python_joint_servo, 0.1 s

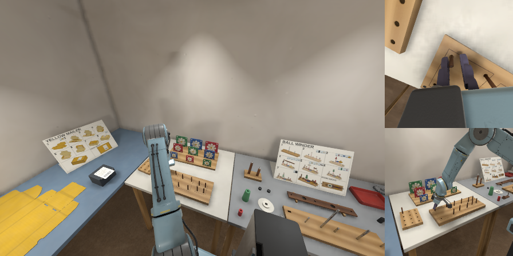R joints 52 56 -3 98 31 8 -39, 411 -485 59, 22 -26 -94, -76 -65 0, 20. Torso joints 584. Base. Camera -29 99 817, 30 -82 -50, -94 -34 0
arm.servo_j([0.912, 0.970, -0.059, 1.718, 0.549, 0.143, -0.674])
arm.gripper.move(0.020)
torso.move(0.584)
base.move(0.000, 0.000, 0.000)

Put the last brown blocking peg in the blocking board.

arm.servo_j([0.881, 0.925, -0.096, 1.726, 0.532, 0.196, -0.666])
